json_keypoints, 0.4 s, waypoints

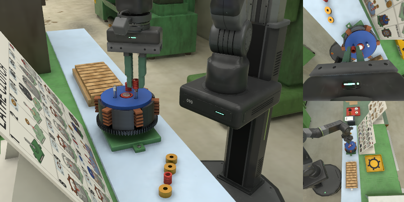R 562 79 146, 0 0 -100, 58 -81 0, 15. Base. Camera 1024 594 429, -64 -64 -43, -71 70 0
{"arm": {"points": [562.1, 79.1, 266.2, 551.7, 93.0, 146.2, 572.1, 64.6, 146.2]}, "base": [0.0, 0.0, 0.000]}

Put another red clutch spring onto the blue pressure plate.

{"arm": {"points": [561.9, 79.2, 256.2, 552.8, 91.3, 136.2, 570.7, 66.4, 136.2]}, "base": [0.1, 0.0, 0.000]}
